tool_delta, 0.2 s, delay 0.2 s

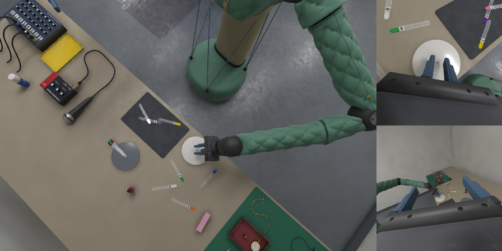R -317 532 476, 50 7 -86, -86 3 -50, 110. L 50 1026 84, -63 78 0, 0 0 100, 22. Camera 1071, 1 98 19, 100 -1 0

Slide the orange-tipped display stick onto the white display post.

R500500500500500500500 L532437508492502510500
